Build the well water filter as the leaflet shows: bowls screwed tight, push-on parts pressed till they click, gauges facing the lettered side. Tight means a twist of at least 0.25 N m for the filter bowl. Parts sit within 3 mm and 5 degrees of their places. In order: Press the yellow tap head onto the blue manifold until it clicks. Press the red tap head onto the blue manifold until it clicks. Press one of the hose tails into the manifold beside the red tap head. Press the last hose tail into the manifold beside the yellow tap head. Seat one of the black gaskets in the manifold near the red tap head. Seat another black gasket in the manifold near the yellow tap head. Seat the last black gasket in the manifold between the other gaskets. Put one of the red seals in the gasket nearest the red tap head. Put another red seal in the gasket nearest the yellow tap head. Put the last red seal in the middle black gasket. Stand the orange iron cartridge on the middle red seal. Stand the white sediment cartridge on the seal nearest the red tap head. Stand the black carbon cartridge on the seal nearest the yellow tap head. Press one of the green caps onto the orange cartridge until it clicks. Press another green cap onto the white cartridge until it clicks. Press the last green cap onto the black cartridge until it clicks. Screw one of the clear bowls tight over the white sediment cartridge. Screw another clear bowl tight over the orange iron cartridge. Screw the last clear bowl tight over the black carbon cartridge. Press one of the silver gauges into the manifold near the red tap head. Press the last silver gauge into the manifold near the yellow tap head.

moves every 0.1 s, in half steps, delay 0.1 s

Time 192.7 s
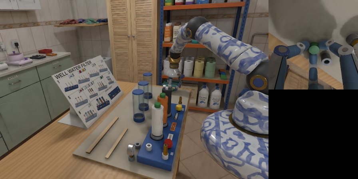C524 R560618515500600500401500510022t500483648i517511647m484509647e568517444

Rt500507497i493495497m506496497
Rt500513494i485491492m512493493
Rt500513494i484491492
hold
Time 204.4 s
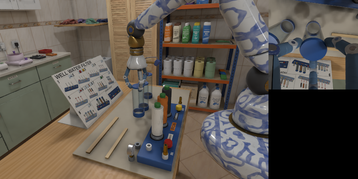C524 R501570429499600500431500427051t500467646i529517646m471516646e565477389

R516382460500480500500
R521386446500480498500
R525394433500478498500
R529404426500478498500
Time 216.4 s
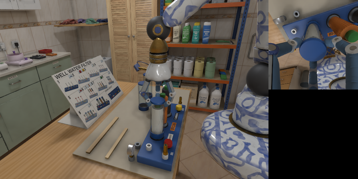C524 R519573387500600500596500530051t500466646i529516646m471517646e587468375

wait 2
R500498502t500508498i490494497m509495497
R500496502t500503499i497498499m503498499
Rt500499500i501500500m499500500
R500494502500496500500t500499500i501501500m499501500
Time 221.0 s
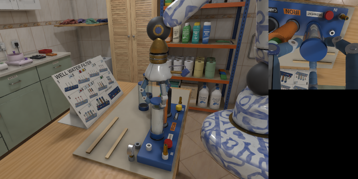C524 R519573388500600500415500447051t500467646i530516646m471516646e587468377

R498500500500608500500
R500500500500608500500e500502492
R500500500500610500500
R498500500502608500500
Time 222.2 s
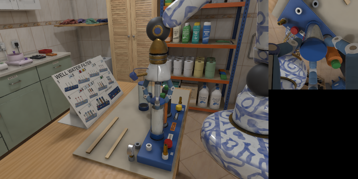C524 R519574387500600500534500594051t500467646i529516646m470516646e586469376

R500500502502608500500
R500500502502604500500
R500500502500590500500
R500500502500570500500
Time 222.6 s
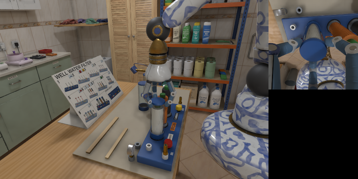C524 R518574387500600500592500539051t500467646i529516646m470516646e586469375

R500500502500540500500
hold
hold
R500498502t500507498i489496497m511496497
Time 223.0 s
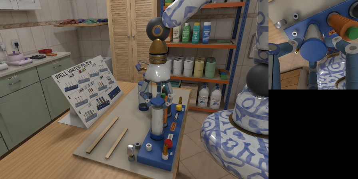C524 R518574387500600500596500528052t500467646i529517646m470517647e586469375

R500496502t500502499i496499499m504499499
Rt500499500i501500500m499500500
R500496500500494500500t500499500i501501500m499501500
R502496500500472500500t500498500i502501500m499501500
R502496500500444500500t500498500i502501500m499501500
R500496500500416500500t500496500i503502500m497502500
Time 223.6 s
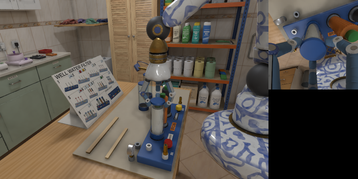C524 R519573388500600500588500548057t500464646i531518647m468517647e587468375

R500496500500398500500m498502500
R500498500500392500500
R500498500500390500500
R500498500498390498500
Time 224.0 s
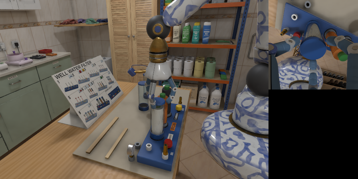C524 R519572388500600500516500599062t500461646i533519647m466519647e587468376

R500500500498390498500i501500500
R500500500500390500500
R500500500500390500500
R500500502498390500500
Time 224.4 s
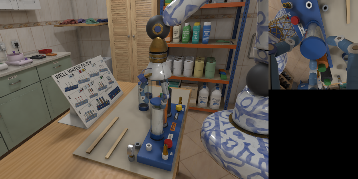C524 R519572388500600501446500584062t500461646i534519647m466519647e587468376

R500500500498388500500
R500500500500390500500t500499500
R500500500500390500500
R500500500500390498500
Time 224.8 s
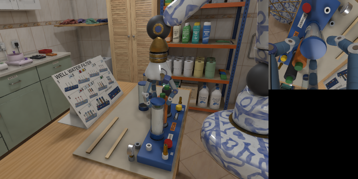C524 R519573388500600500401500516063t500461646i534519647m466519647e587468377

R500500500500390498500
R500500500498390500500
R500498500498388500500
R500498502500390500500
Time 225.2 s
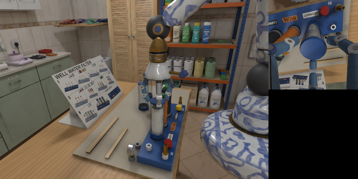C524 R519572388500600500423500437063t500460646i534519647m466519647e587468377

R500500500500390500500
R500500500500390500500
R500500500500390500500
R500500500498390500500
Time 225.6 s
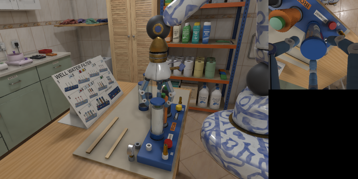C524 R519572388500600500496500400063t500460646i534519647m466519647e587468378

R500500500498390500500
R500502500500390500500
R500504500500394500500t500502500i497499500m503499500
R500506500500408500500t500505500i496498500m505498500
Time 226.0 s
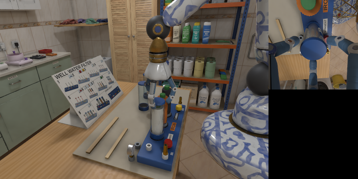C524 R519573388500600500576500436061t500461646i533519647m467519647e587468378

R500504500500434500500i496498500
R502502500500488500500t500505500i496498500m504497500
R500500500500542500500t500505500i496498500m500500499
R500500500500580500500t500500501i499500500m501499500e498500492
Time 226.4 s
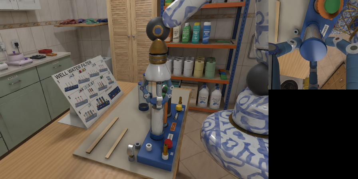C524 R519574388500600500579500439054t500465647i530517647m470518647e587469378

R500500500500600500500t500504499i494497498m506496498
R500500500500608500500t500508497i489494496m512492496
R500500502502610500500t500512496i485492495m515491495
R500500500502608500500
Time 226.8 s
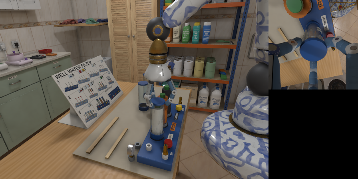C524 R519574388500600500512500401052t500467646i530517646m471517646e586469377

R500500500500608500500t500510497
R500500500500608500500i486492495m513492496
R500500500502610500500
R500500500502608500500
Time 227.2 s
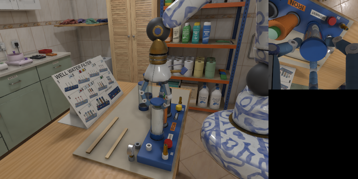C524 R519574388500600500435500424051t500467646i530517646m472517646e586469377

R500500500500608500500
R500500500500608500500
R500500500500610500500
R500500500502610500500
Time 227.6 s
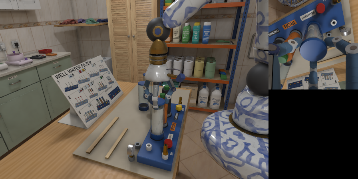C524 R519574388500600500400500506051t500466646i530516646m472517646e586469376

R500500500502610500500
R500500500500608500500
R500500500500608500500
R500500500500608500500
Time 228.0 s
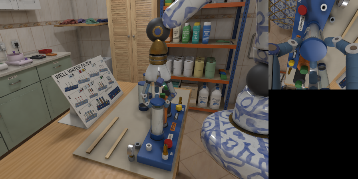C524 R519574387500600500429500571051t500466646i530516646m471517646e586469376

R500500500500608500500
R500498502502608500500
R500498502502610500500
R500500500500608500500
